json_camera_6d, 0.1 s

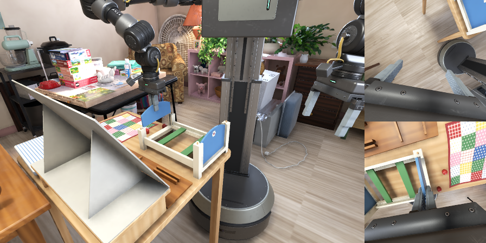R -114 -58 847, 6 87 48, -77 -27 58, 5. L 380 -2 549, -14 89 43, -14 -45 88, 110. Base. Camera 491, -3 -89 -46
{"right": {"position": [-0.114, -0.058, 0.847], "rotation": [-0.637, 0.406, -0.656, -0.769, -0.270, 0.580], "gripper": 0.005}, "left": {"position": [0.380, -0.002, 0.549], "rotation": [-0.980, -0.061, -0.191, -0.144, -0.448, 0.882], "gripper": 0.110}, "base": [0.000, 0.000, 0.000]}

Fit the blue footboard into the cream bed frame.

{"right": {"position": [-0.115, -0.048, 0.850], "rotation": [-0.637, 0.406, -0.656, -0.769, -0.270, 0.580], "gripper": 0.000}, "left": {"position": [0.380, -0.002, 0.549], "rotation": [-0.980, -0.061, -0.191, -0.144, -0.447, 0.883], "gripper": 0.110}, "base": [0.000, 0.000, 0.000]}
